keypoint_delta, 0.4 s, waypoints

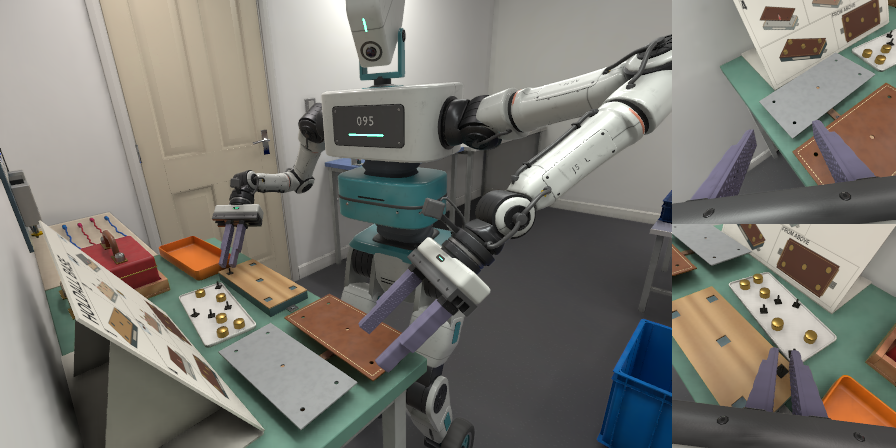R -312 404 865, -11 64 -76, -99 -1 13, 16. L 37 352 447, -73 67 -16, -21 0 98, 76. Base. Camera 1281, -2 34 94, 100 7 0

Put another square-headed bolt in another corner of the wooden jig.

R452483461548500509548500490 L500500500 B500500500
